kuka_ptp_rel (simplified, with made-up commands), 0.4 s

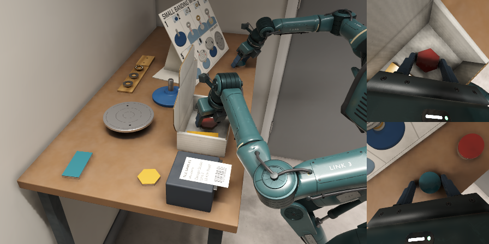R joints 69 84 -73 103 -116 70 56, 474 -508 15, 40 -26 -88, -54 -84 0, 65. L joints 68 16 -65 89 -116 81 8, 529 -30 19, 25 -38 -89, -83 -56 0, 62. Torso joints 304. Base. Camera 421 780 609, 19 -79 -59, -97 -24 1

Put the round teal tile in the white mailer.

R: PTP_REL {A1 0.02, A2 -0.06, A3 0.01, A4 0.00, A5 -0.04, A6 0.08, A7 0.03}
R: GRIP(39.9)
L: PTP_REL {A1 -0.02, A2 0.04, A3 0.02, A4 -0.03, A5 0.03, A6 -0.03, A7 -0.06}
L: GRIP(63.4)
